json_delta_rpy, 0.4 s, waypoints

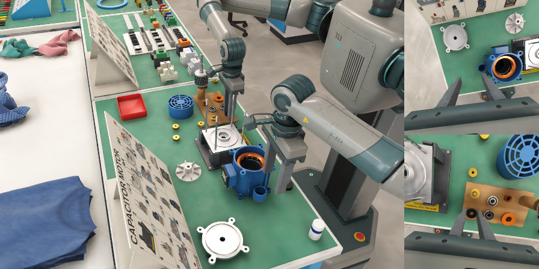R 456 -158 851, 0 0 -100, 0 -100 0, 31. L 520 291 976, 0 0 -100, -5 -100 0, 62. Base. Camera 878 769 1621, -24 -71 -66, -95 32 0

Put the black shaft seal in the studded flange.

{"right": {"position": {"x": 10.9, "y": 6.5, "z": 43.5}, "rotation": {"roll": 0.1, "pitch": -0.1, "yaw": 0.0}, "grip": 0.22}, "base": {"forward": -0.1, "left": 0.2, "turn_left": 0.0}}
